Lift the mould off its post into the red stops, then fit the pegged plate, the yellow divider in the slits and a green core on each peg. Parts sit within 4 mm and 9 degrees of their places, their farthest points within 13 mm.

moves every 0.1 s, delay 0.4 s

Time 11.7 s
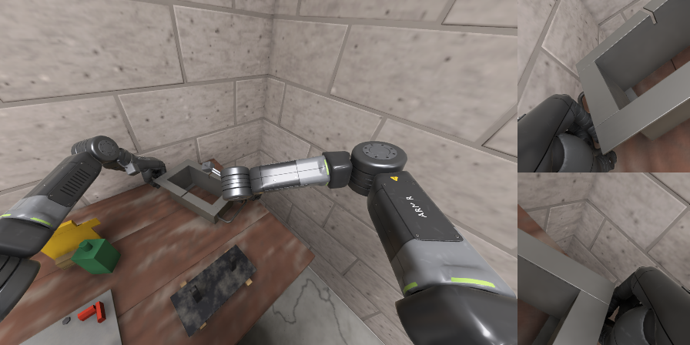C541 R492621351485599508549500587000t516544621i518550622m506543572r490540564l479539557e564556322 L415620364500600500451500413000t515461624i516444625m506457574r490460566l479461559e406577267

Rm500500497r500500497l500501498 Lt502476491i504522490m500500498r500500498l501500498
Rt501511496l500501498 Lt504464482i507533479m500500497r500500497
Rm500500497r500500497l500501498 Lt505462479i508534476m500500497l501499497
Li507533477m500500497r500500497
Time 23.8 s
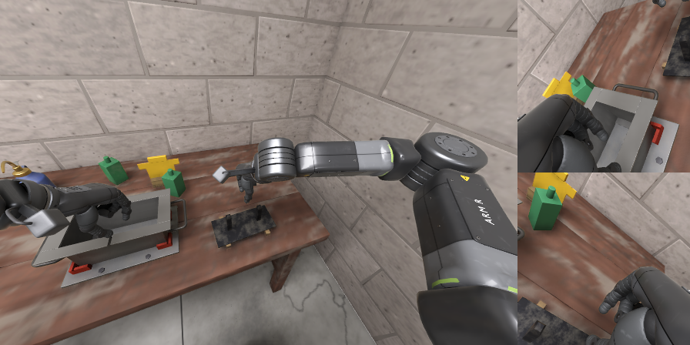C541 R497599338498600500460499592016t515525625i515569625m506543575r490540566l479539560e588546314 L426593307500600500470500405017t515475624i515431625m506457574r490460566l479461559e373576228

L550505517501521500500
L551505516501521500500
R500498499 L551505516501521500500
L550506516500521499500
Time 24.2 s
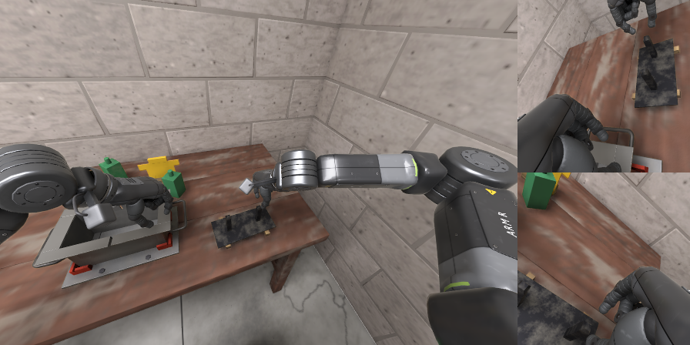C540 R506604338499600500459499591016t515525625i515569625m506543575r490540566l479539560e596549310 L445595314500600500444500417017t515475624i515431625m506457574r490460566l479461559e382579244

L548506516500521499500
L543507514501519500500
L531510510501513500500
L517513505501507500500
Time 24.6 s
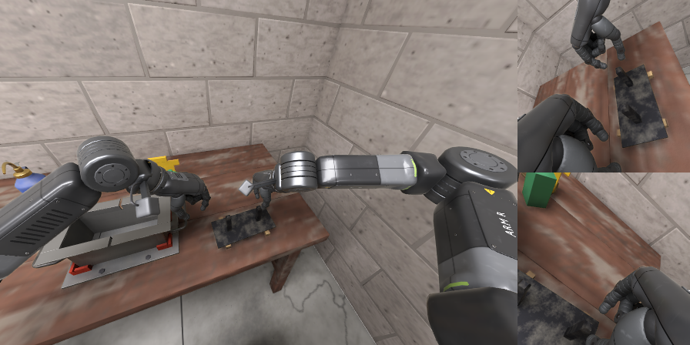C540 R506604338500600500459500591016t515525625i515569625m506543575r490540566l479539560e596549310 L465597321499600500423500436017t515475624i515431625m506457574r490460566l479461559e394580258

L505510501
L501504499
hold
hold
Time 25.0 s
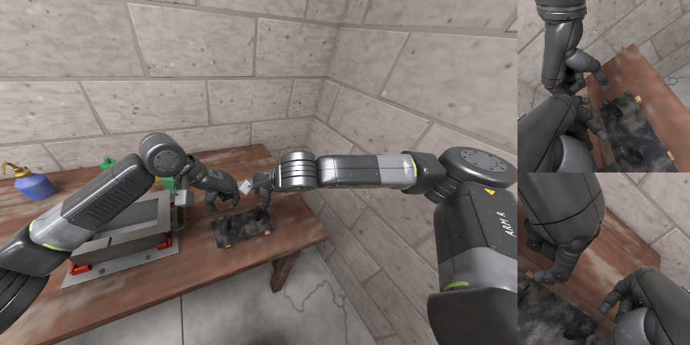C540 R506604338500600500459500591016t515525625i515569625m506543575r490540566l479539560e596549310 L482601327499600500410500457017t515475624i515431625m506457574r490460566l479461559e407580268

hold
hold
hold
R498499499 L497499498
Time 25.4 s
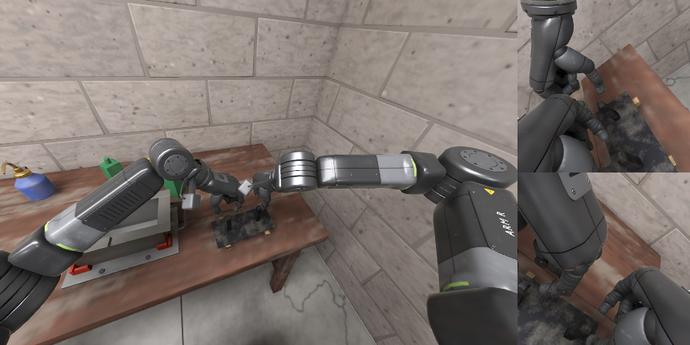C540 R506604338500600500459500591016t515525625i515569625m506543575r490540566l479539560e596549310 L483604327500600501409500459017t515475624i515431625m506457574r490460566l479461559e409582268

hold
hold
L499499499
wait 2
R499504499t500503500i500497500 L499505499t500497500i500503500
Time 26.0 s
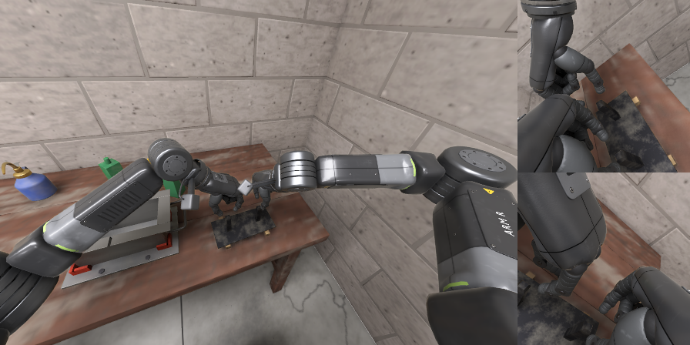C540 R506604338500600500459500591016t515525625i515569625m506543575r490540566l479539560e596549310 L483604327500600501409500459017t515475624i515431625m506457574r490460566l479461559e408582268

R499510499t500507498i500495499m500500499l500500499 L499511499t500493499i501508498
R499518499t500502500i500498500m500501500l501500500 L499518499t500499500i500502500e498508497
R499520499t500506499i500495499m500501499 L499520499t500498500i500504500e498508497
R499519498t501516495i502485495m500500498r500501498l500501498 L499518499t501487496i502513496m500500498r500500498l500499498
R499512499t500503500i500497500m500500501r500500501l500501500 L499513499t500498500i500502500m500500501r500500501l500500501
R500506499t500496501i500500501m500500501r500500501l500500501 L499506499500500499500t499499501i499499501m500500501r500500501l500500501
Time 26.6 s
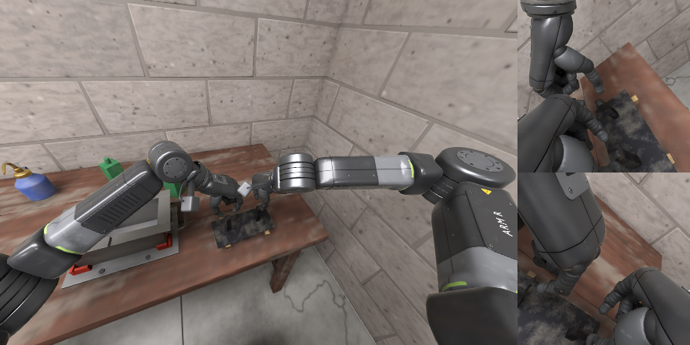C540 R506606338500600500459500591013t515528624i515567625m506543574r490540566l479539560e595550310 L483606327500600501409500459013t515473624i515434625m506457574r490460566l479461559e408583268

R500504499t501508498i501494499m501500500r499500500l500499500 L499504499t500498500i500503500m500500501r500500501l500500501
Rt503525490i504476490m500500497r500500497l500500498 Lt502480493i503520492m500500497r500500497l500499498
Rt505537481i507466481l501500497 Lt504466484i507534482l501500497
Ri506469482m500500497r500500497 Lt504466483i507534481m500500497r500500497l501499497
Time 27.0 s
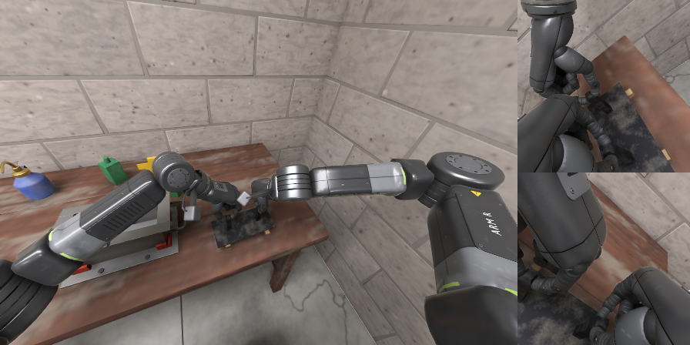C541 R506612337500600500459499591002t515535623i516560623m506543573r490540565l479540558e595553311 L483612327500600501409500459003t516466622i516440624m507457573r490460565l479461558e408585266

Rt504534482i505468482m500500497r500500497l501501498 Li507532482m500500497r500500497l501499498
Rm500500497l501500498 Li507532482m500500497r500500497l501500498
Rm500500497r500500497l500500498 Lm500500497r500500497l500500498
Rm500500497r500500497l500500498 Lm500500497r500500497l500500498
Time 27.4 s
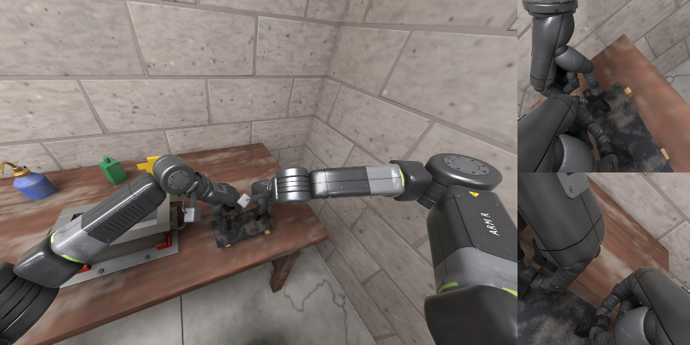C541 R506613337500600500459500591000t516536623i517558624m506543572r490540564l479539557e595553311 L483613327500600500409500459001t515465623i516441624m507457572r490460564l479460558e408586266

hold
Rm500500497r500501497l500501498 Lm500500497r500499497l500499498
hold
Lm500500497l500499498
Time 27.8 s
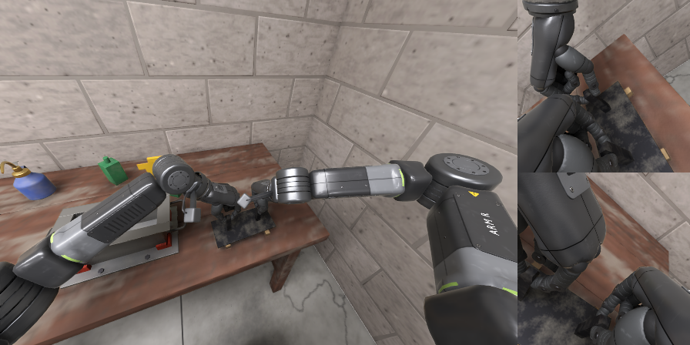C541 R506613337500600500459500591000t515536623i516558624m506544568r490540561l479540555e595553311 L483613327500600500409500459000t515464623i516442624m507457569r490460561l479460555e408586266

R499497499m500501498r500501499l500501499
Lm500499498r499499499
hold
Rr499501499l500501499
Lr500498499
